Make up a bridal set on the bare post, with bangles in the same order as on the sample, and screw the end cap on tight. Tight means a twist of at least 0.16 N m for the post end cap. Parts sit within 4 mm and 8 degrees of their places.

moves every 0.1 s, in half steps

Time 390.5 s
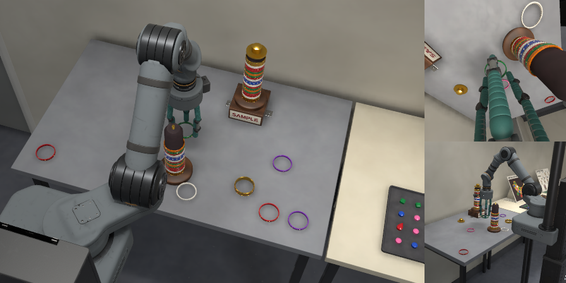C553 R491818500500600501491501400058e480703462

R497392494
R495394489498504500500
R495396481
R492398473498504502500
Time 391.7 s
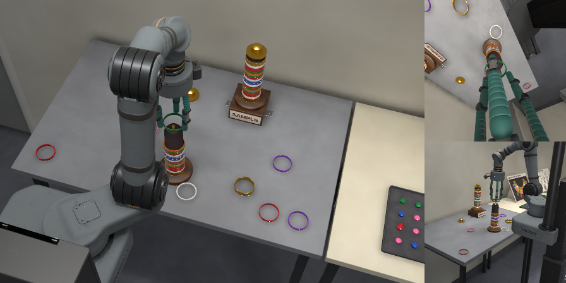C553 R484783478500600500485500401058e472684426

hold
hold
R500516498
R498534498
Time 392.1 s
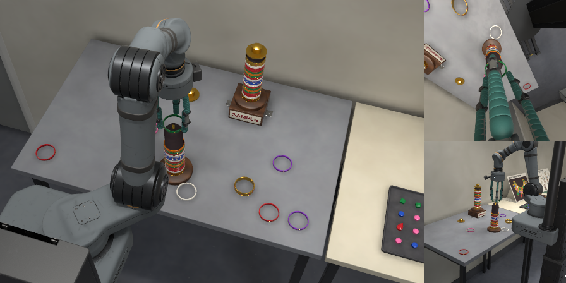C553 R484786478500600500485500401058e472684426

R498546498
R500552500
R500562500
R500566498
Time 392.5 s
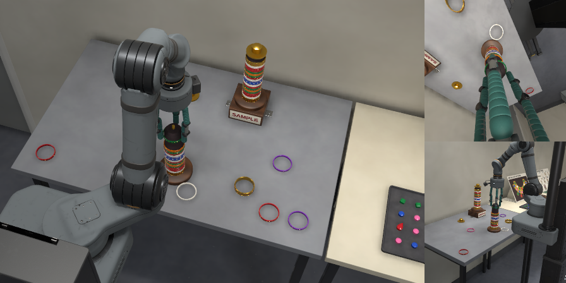C553 R484798478500600500485500401058e473686432

R503556496
R503538496500500498517
R501520496
R500508498
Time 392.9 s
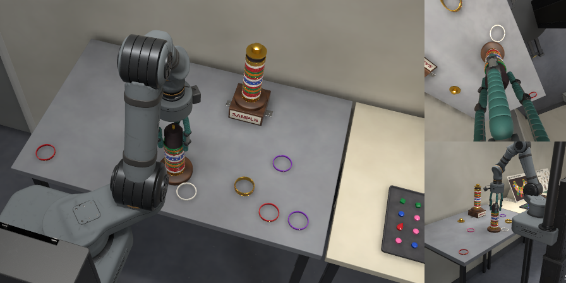C553 R484805478500600500485500401067e475688438

hold
hold
hold
R500500498
hold
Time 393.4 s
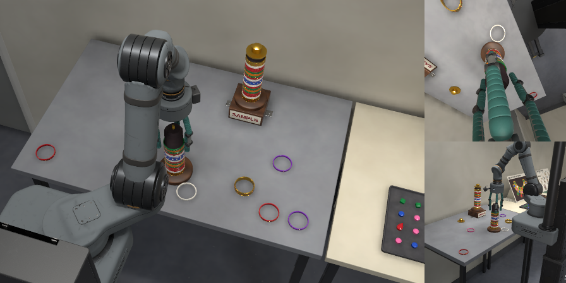C553 R484805478501600500485500401075e474688438

hold
hold
R500480500500502500500
R500456500
R500430500
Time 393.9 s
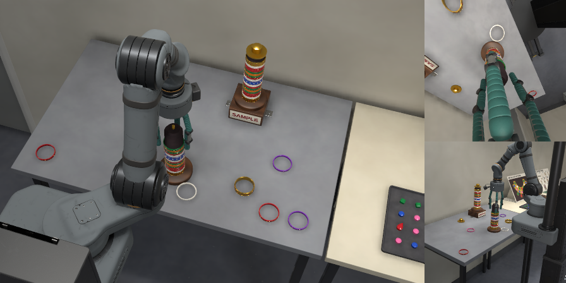C553 R484801478501600500484500401075e474687435

R504418499
R522432489500502500500
R546458476
R572492464498502502500
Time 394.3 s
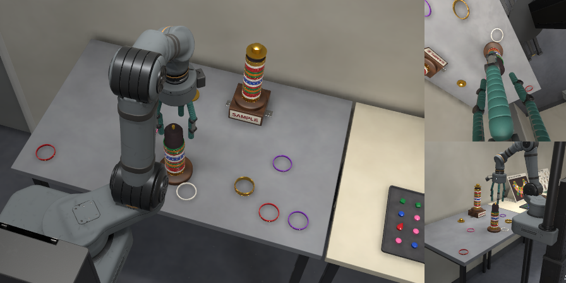C553 R489787475501600501484501401075e473684425

R587518454498504502500
R594536453
R589542454
R587548454500502498500
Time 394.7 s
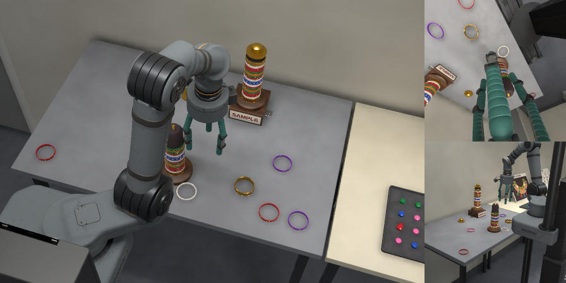C553 R508793465499600500482500402075e482686424

R587550456
R585554455500502498500
R585556457500504498500e565530497
R582560459
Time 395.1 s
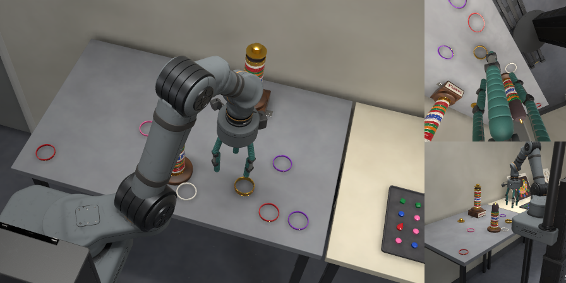C553 R526805456499600500480500402075e496691424

R581562459
R578564461500502498500
R576568464
R567570467503502496500
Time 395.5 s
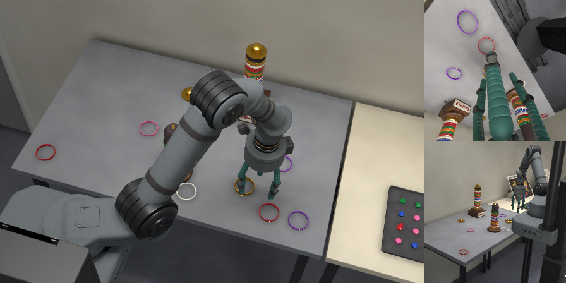C553 R543819447499600500479499402075e512701424

R557568472503502496500
R537554483
R517536492
R504516501
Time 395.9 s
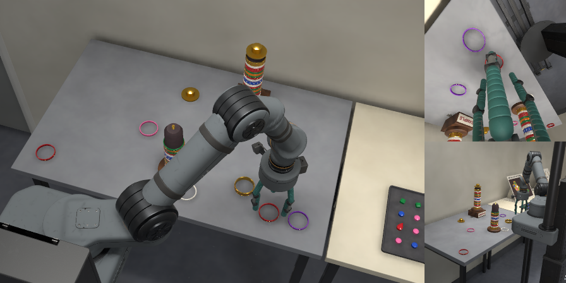C553 R552831442499600501478500402075e521709424

R500504502
hold
R500500500
R500502500
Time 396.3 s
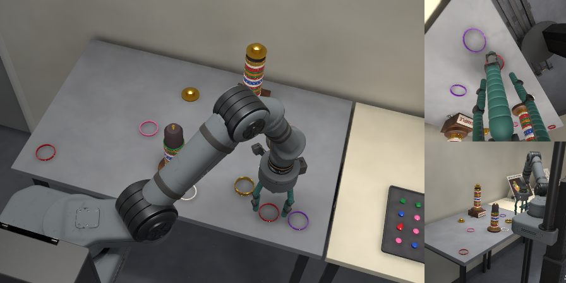C553 R552831443500600501478501402075e521710424

R500510500
R500520500
R500532500
R500540500
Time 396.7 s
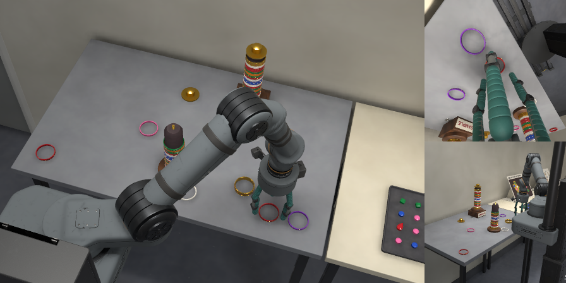C553 R551837442500600501478501403075e523712425

R500534500
R502522500500500500479
R502512500
R500508500
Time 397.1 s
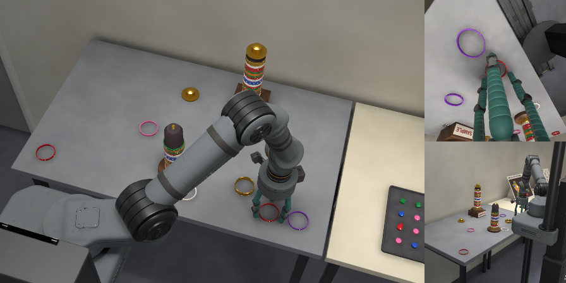C553 R552841443500600500478500403064e525716427

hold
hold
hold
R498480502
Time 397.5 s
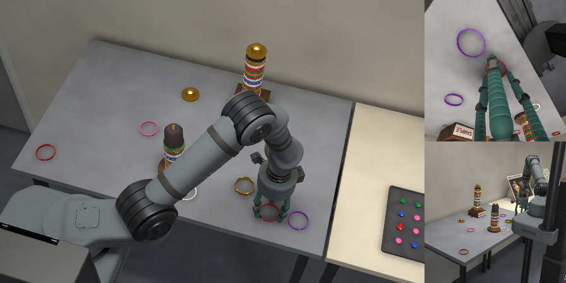C553 R551841443500600500478500403059e525716427

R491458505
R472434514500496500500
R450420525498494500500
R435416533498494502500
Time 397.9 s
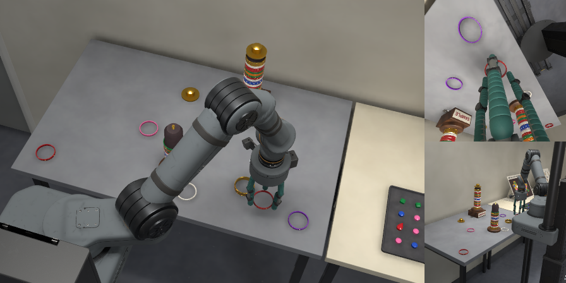C553 R544826447501600501480501402060e517706426

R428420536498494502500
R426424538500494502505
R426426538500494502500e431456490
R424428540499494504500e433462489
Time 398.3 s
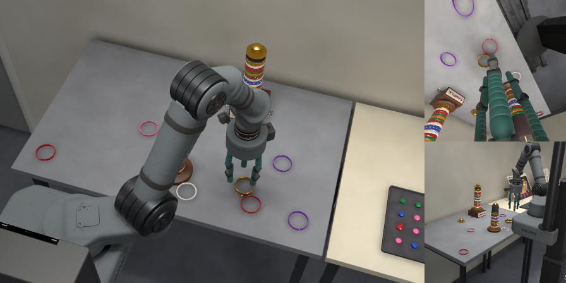C553 R529810455502600501485501401055e501694425

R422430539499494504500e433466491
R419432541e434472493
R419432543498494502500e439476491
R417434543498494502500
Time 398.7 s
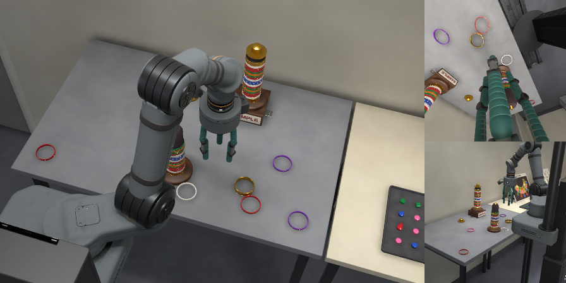C553 R512795463501600501489501401055e486687423

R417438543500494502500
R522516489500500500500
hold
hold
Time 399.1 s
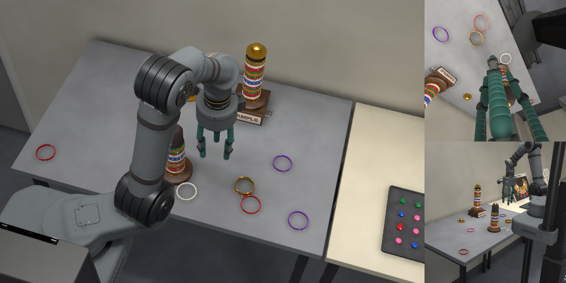C553 R513795463501600501489501401055e484687423

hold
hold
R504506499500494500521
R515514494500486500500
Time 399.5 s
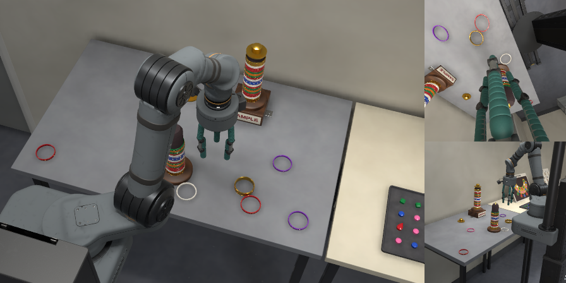C553 R513796463501600500492501400058e485687423

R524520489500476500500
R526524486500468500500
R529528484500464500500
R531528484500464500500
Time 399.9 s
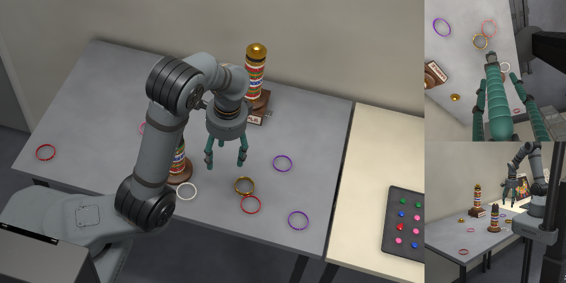C553 R519801460501600500516500401076e490689423

R531528484500464498500
R531530484500464498500
R528530486500464500500
R528530486500464500500
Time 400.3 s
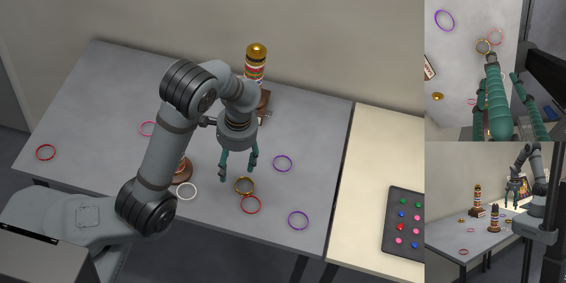C553 R525808456500600500542500409076e496692424

R528532486500464500500
R528532486500464500500
R526532486500464498500
R526534486500464498500
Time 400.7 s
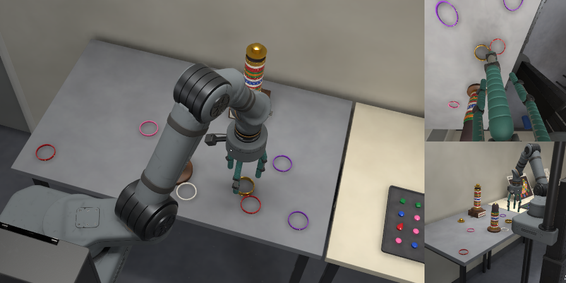C553 R531815453500600500566500424076e502696425

R524534487500464500500
R524534487500464500500
R524536489500464498500
R520536489500464498500
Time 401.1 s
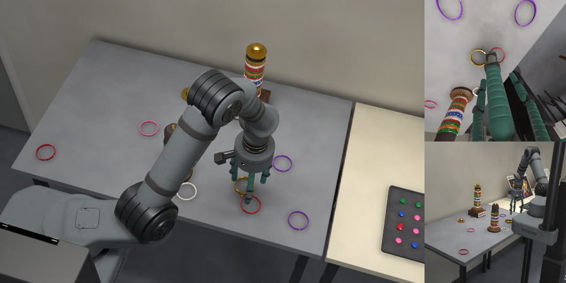C553 R536823451500600500584500445076e508701426

R517536492500466500500
R513534494500470500500
R509532495500482500500
R505528497
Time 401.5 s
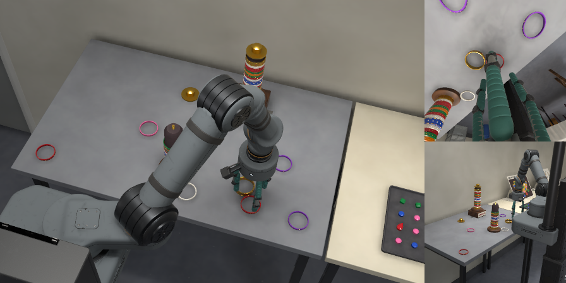C553 R538830449500600500592500461076e513706428

R502516498
hold
hold
R500510500
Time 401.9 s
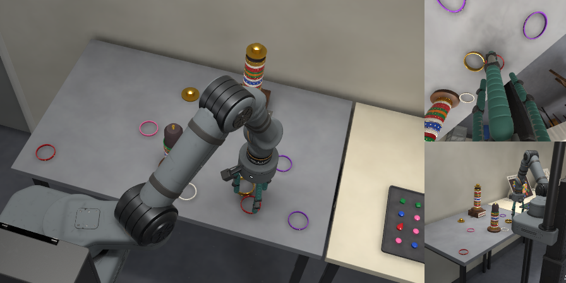C553 R539831449500600500592500461076e514707428

R500522500
R500534500
R500540500
R500534500
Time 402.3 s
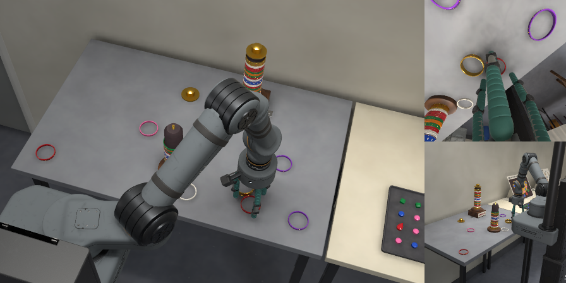C553 R539839449500600500592500461076e517712431

R500524502500500498476
R500512500
R498506500
R500502500
